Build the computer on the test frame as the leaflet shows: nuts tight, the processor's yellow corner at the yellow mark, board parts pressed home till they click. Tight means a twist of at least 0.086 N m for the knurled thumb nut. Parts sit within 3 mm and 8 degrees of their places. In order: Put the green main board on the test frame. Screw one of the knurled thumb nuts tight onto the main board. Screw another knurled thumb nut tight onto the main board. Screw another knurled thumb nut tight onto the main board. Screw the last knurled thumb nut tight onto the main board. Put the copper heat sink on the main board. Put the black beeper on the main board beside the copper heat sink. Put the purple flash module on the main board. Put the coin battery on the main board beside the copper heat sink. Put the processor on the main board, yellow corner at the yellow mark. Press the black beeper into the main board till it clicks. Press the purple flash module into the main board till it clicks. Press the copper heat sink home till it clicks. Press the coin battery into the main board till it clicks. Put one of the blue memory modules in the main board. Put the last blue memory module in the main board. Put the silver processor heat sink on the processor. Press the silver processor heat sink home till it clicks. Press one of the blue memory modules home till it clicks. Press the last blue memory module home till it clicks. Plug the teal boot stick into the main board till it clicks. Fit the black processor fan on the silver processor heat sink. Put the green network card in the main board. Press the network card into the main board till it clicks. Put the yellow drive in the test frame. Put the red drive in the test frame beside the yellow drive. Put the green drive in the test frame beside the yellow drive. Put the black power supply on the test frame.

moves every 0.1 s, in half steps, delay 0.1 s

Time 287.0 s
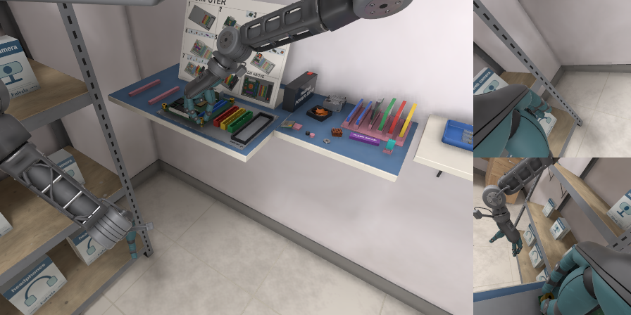C540 R478611430500600500403500478007t516535624i523556625m507557625r490543555e567520397 L427682376500600500534500406096t515512623i521394624m504394625r487393622e387558360

R499502502500488500500t499500500i500499500m500499500
R499502502500468500500t500498500i500502500m500502500e482498522
R499502502500442500500t500496500i500504500m501505500
R500502500500414500500t500496500i499504500m500505500
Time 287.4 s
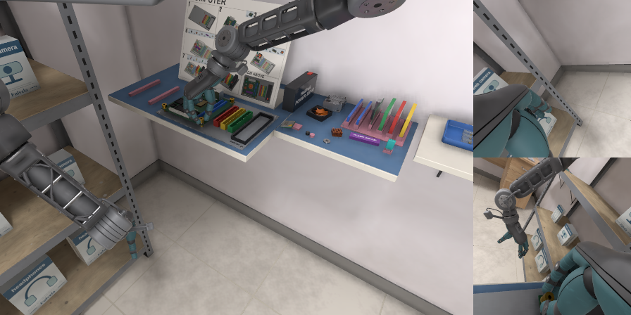C540 R477611430500600500410500456012t516532624i524559626m507559625r490543555e563520401 L427682376500600500534500406096t515512623i521394624m504394625r487393622e387558360

R501502498500396500500t500504499i500496499m500497499r500497511
R501500498500398500500t501516496i499490497m499490497r500497508e427496557
R502500499500420500500t502526491i498485495m499486494r500499504
R502500499501482498500t502527489i497486494m499488494r500500497
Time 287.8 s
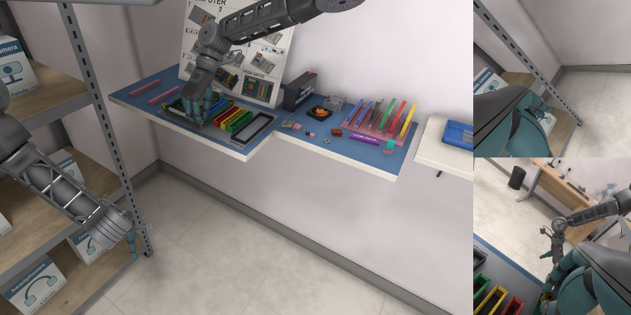C540 R477611430499600500457500410006t516535623i524557625m506556624r490540563e550520412 L427682376500600500534500406096t515512623i521394624m504394625r487393622e387558360

R501502498499544498500m499489495
R502500499499590498500r500500497e564500455
R500500500500608500500t502519493i499490496m499492496
R499500502500602500500t501506498i500496499m500497499r500500501
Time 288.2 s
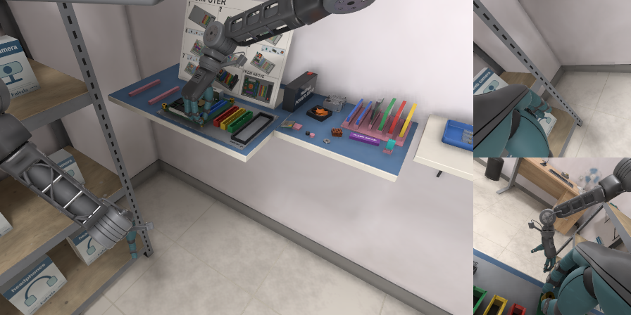C540 R478611430501600500419500442006t516536623i523557625m506555624r490541559e560521404 L427682376500600500534500406096t515512623i521394624m504394625r487393622e387558360

R499500502499580502500t500499500i500501500m501501500e551494457
R500500500499518502500t500497500i499504500m501503500
R500500500502456501500t500497500m500504500
R500502500500410500500
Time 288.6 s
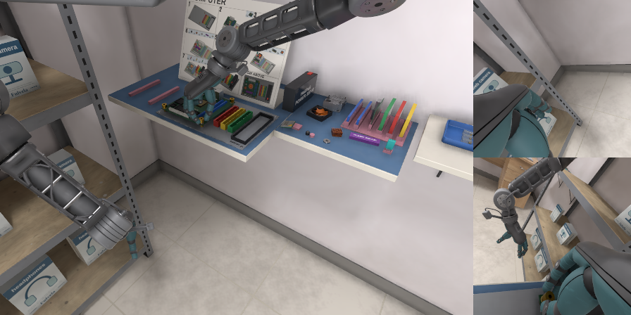C540 R478611430500600500410500457012t516533624i523560625m507558624r490540561e564521401 L427682376500600500534500406096t515512623i521394624m504394625r487393622e386559360

R501500498500392500500t499504501m500502501r500500505e426500561
R501498498500398500500t499504501i501501501
R500498500500422500500i501501500
R501502498498482499500t501508497i500496499m500496498r500500501
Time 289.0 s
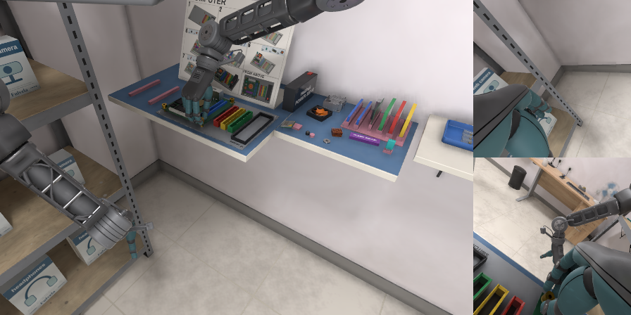C540 R478611430499600500457500410012t515534625i524561626m507560625r490540565e550521411 L427682376500600500534500406096t515512623i521394624m504394625r487393622e387558360

R501502498499544498500t502518493i498491497m499491496r500500497e530500481
R502502499501588498500t503526488i498487495m499488494
R501500498500608500500t502519492i499492497m499492496r500500498
R498498499499604502500t501505498i500498499m500498499r500500501e569496442
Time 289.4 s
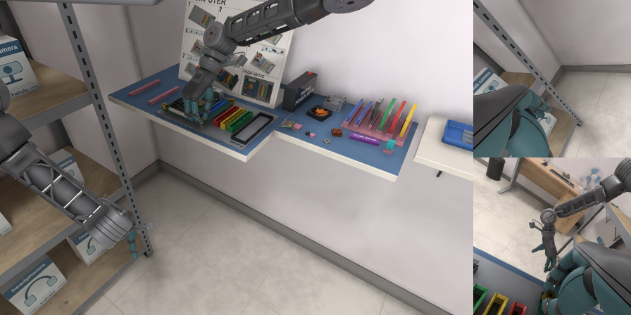C540 R478612430501600500419501441006t515537623i524558624m506557624r490540563e560521404 L427682376500600500534500406096t515512623i521394624m504394625r487393622e387558360

R498498499499580502500t500497501i500502501m501502501r500500503
R498498499499520502500t501495501i500505501m501505501
R498498499500458500500i500504500
R498500499500412500500e445502552
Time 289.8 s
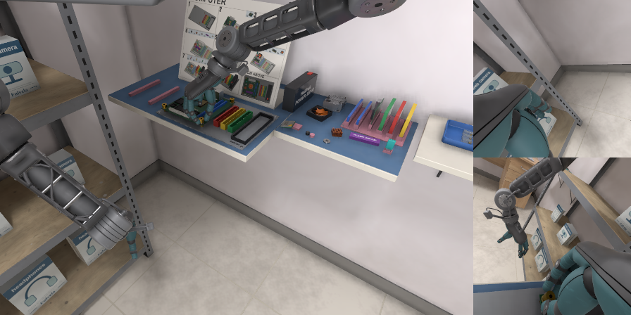C540 R478611430500600500410500457014t515533624i524562625m507562625r490540565e563521401 L427682376500600500534500406096t515512623i521394624m504394625r487393622e387558360

R498500499500394500500t500504500i500496500m500496500
R500500500500398500500i500497501m500496501
R500498500500420500500t499502500i500497501m500496501
R501500498500482500500t500505498i499499499m499499499e486494513
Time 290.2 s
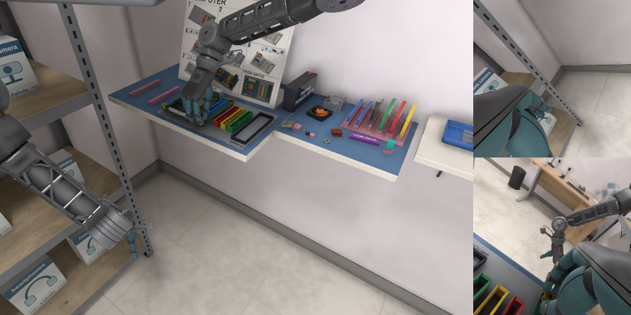C540 R478611430499600500457500410011t516534625i524560626m507559626r490540566e550521411 L427682376500600500534500406096t515512623i521394624m504394625r487393622e387558360

R501502498501544498500t501515495i499494498m499495497r500500498
R504502499499590498500t502521492i498492496m499493495r500500497
R500500500498608499500t502512496i499495498m500496498r500500498e576500439
R500498500499602502500t501502500i500499500m500499500r500500501
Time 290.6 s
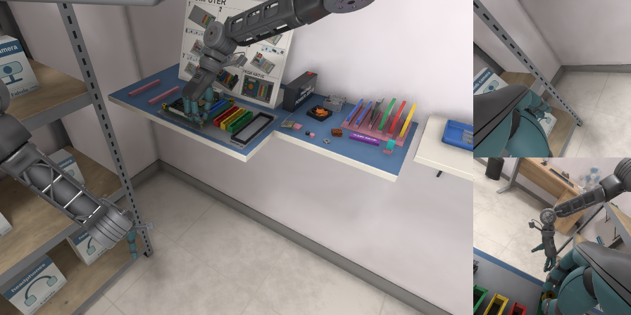C540 R478612430501600500419501442007t515537624i523559625m506558624r490540563e560521404 L427682376500600500534500406096t515512623i521394624m504394625r487393622e387558360

R498498499501580502500t500497501i500502501m500502501r500500502
R498498499499520502500t500495500i500504500m500504500r500500502
R498500499500456500500t500496500
R498500501500410500500i500502500m500502500e443500553
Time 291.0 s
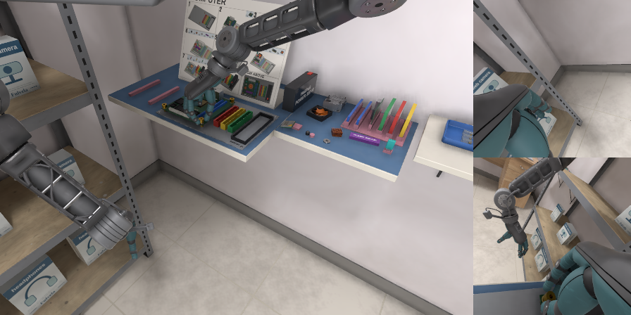C540 R478611430500600500410500457015t515532624i524562625m506561624r490540565e563521401 L427682376500600500534500406096t515512623i521394624m504394625r487393622e387558360

R500500500500392500500t500505500i500497500m500497501r500500501
R500500500500398500500t500505500
R501500498500422500500t500505500i500496500m500496500
R501500498498482499500t500501500i500500501m500499500e486496513
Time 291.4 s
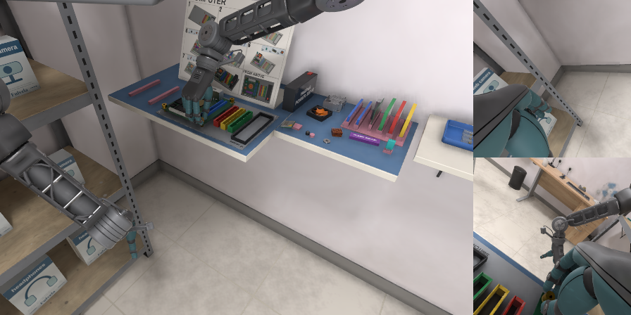C540 R478611430499600500457500410010t515534625i524560625m506559625r490540566e550521411 L427682376500600500534500406096t515512623i521394624m504394625r487393622e387558360

R501500498498544499500t501511497i499497499m500496498r500500499
R502500499501588498500t502521492i498492497m500492496r500500497
R500500500500608500500t502519493i499492497r500500498e575498441
R500500500500604500500t501505499i500498500m500498499r500500501
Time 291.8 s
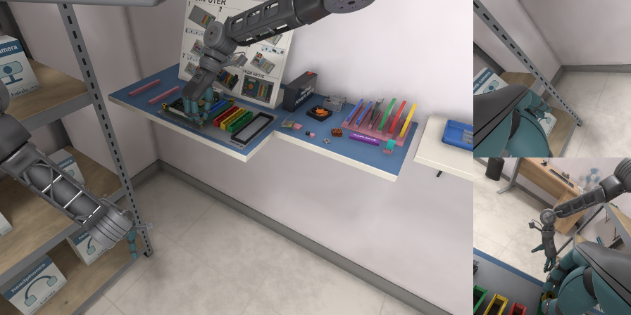C540 R478612430501600500419500441007t515537624i523559625m506558625r490540564e560520404 L427682376500600500534500406096t515512623i521394624m504394625r487393622e387558360

R500498500499580502500t500496501i500502501m500502501
R498498499499518502500t500494501i500504501m500504501
R498500499500456500500t500494500i500506500m500505500
R498500501502412501500i500504500e443502551
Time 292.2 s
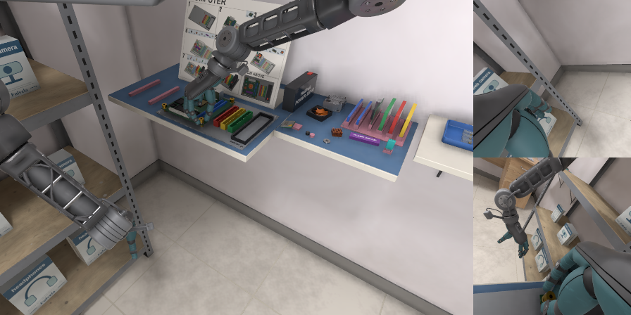C540 R478611430500600500410500457016t515531625i524563626m506561626r490540566e563520401 L427682376500600500534500406096t515512623i521394624m504394625r487393622e387558360

R500500500500394500500t500505500i500494500m500495500
R501500498500398500500t501511498i500493499m500495499r500500499
R501500498500420500500t500506500i500494499m500496500r500500501
R501500498498482499500t501508497i499496498m500497498r500500499e486496513
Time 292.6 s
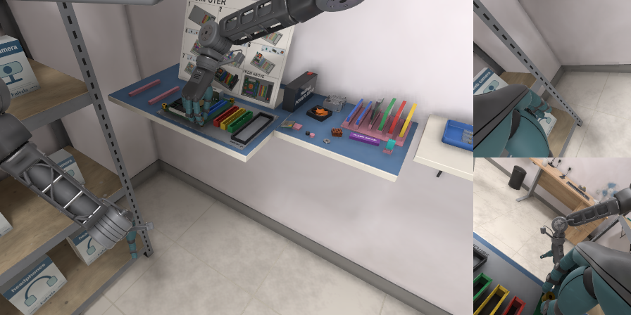C540 R478611430499600500457500410010t515534625i524558625m506559625r490540566e550521411 L427682376500600500534500406096t515512623i521394624m504394625r487393622e387558360

R500500500498544499500t502518493i498492497m499493496r500500498
R502500501501590498500t502521492i498491497m499492496r500500497
R500500500500608500500t502520492i498490497m499492496r500500497e575498441
R498498499500602500500t502522491i498489496m500491496r500500497
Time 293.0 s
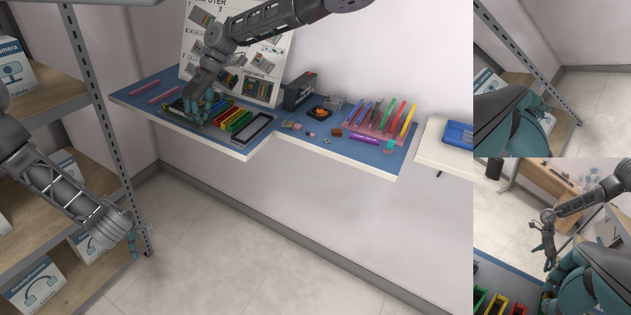C540 R478612430501600500419500442006t515536624i523558625m505558624r490540563e560520404 L427682376500600500534500406096t515512623i521394624m504394625r487393622e387558360

R498498501499584502500t502524489i498488495m500490495r500500497
R498498501501550502500t502525489i498487495m500489495r500500497
R498498501501520502500r500500497
R497498503
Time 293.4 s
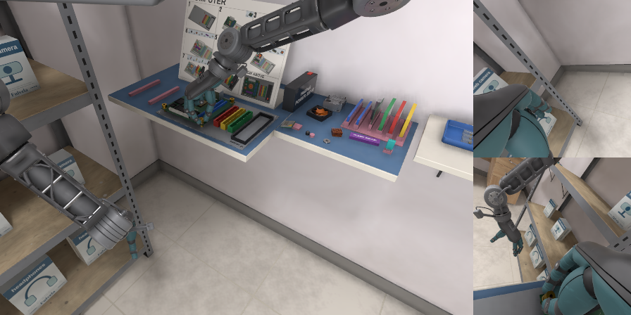C540 R478612430500600500402500478006t514537624i524556625m506558624r490540559e567520398 L427682376500600500534500406096t515512623i521394624m504394625r487393622e387558360

R497498503500500500500r500501497
hold
Rt502519493i498492497m500491496r500501499
R497498503500494500500t501507498i499497499m500497499r500499501
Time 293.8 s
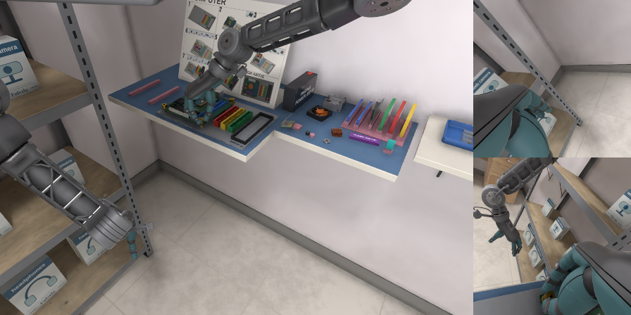C540 R478612430500600499402500479006t514536624i524556625m506558624r490541557e567520398 L427682376500600500534500406096t515512623i521394624m504394625r487393622e387558360

R498500501500486500500t500499500i500501500m500501500r500499502
R500500500500466500500t500497500i500503500m500504500
R500500500502442501500t499496500i500505500m500506500
R500500500500412500500m500504500e445500552
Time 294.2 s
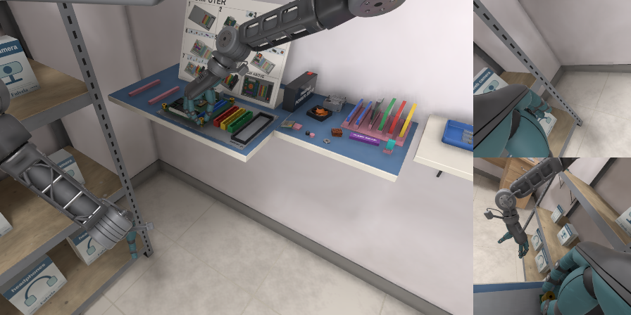C540 R478611430499600500410500456013t515533624i524560625m506561624r490540558e564521401 L427682376500600500534500406096t515512623i521394624m504394625r487393622e387558360

R501500498500394500500t500504500i500497500m500497501r500500508
R500500500500398500500m500497501
R501500498501422498500m500496500r500500506
R501500498499482498500t501505498i499498499m500499499e484494514
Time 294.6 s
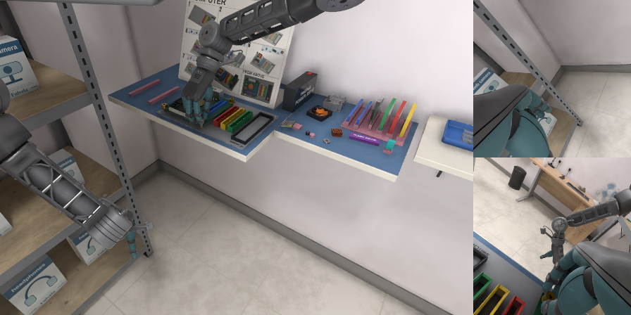C540 R478611430499600500457500410010t515534625i524558625m506560625r490540566e550521411 L427682376500600500534500406096t515512623i521394624m504394625r487393622e387558360

R500500500499544498500t502515495i498494498m500494497r500500498
R502502499500588500500t502524490i498490496m499491495r500500497
R499500498500608500500t501514495i499494497m500494497r500500498e575500441
R498500499500604500500t501504499i500498499m500499500r500500501
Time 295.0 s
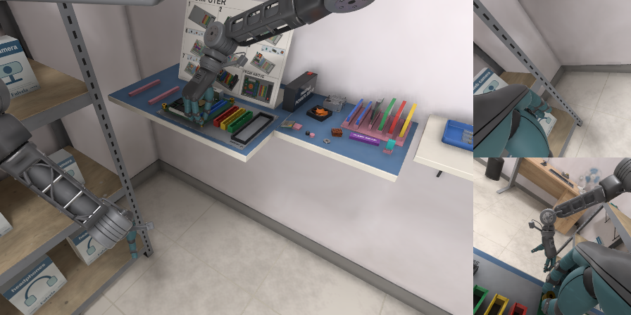C540 R478612430501600500419500442006t515537624i524557625m506558624r490540564e560520404 L427682376500600500534500406096t515512623i521394624m504394625r487393622e387558360

R498498501499580502500t501497501i500502501m501502501r500500502
R498498501499518502500t500495501i500504501m500504501r500500502
R498500499500454500500t500496500i500504500m500504500
R498502501502410501500t500497500m500503500e443500553
